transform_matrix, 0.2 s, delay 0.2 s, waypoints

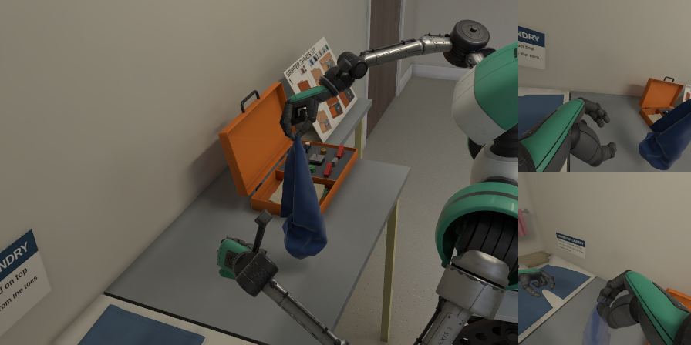R 518 -52 1180, -2 57 -82, 95 25 16, 0, tips 16 43 122, 23 55 124, 6 55 123, -10 43 56, -22 42 51. L 520 225 1036, -1 -82 -57, -100 1 0, 36, tips 15 -22 124, 24 -73 125, 6 -73 125, -10 -40 66, -22 -39 60. Base. Camera 30 1117 1838, 39 -76 -51, -91 -42 -6
right matrix: -0.298 0.954 -0.017 0.518 0.781 0.254 0.570 -0.052 0.548 0.156 -0.822 1.180; gripper: 0.000; thumb: 0.016 0.043 0.122; index: 0.023 0.055 0.124; middle: 0.006 0.055 0.123; ring: -0.010 0.043 0.056; little: -0.022 0.042 0.051
left matrix: -0.004 -1.000 -0.009 0.520 -0.566 0.010 -0.824 0.225 0.824 0.002 -0.566 1.036; gripper: 0.036; thumb: 0.015 -0.022 0.124; index: 0.024 -0.073 0.125; middle: 0.006 -0.073 0.125; ring: -0.010 -0.040 0.066; little: -0.022 -0.039 0.060
base: 0.000 0.000 0.000

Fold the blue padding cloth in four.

right matrix: -0.486 0.873 -0.040 0.514 0.776 0.452 0.440 -0.047 0.402 0.183 -0.897 1.180; thumb: 0.017 0.051 0.119; index: 0.022 0.050 0.122; middle: 0.005 0.051 0.122; ring: -0.010 0.044 0.056; little: -0.021 0.042 0.051
left matrix: -0.007 -1.000 -0.008 0.520 -0.570 0.010 -0.821 0.225 0.821 -0.001 -0.570 1.036; thumb: 0.015 -0.021 0.124; index: 0.024 -0.072 0.125; little: -0.021 -0.039 0.059
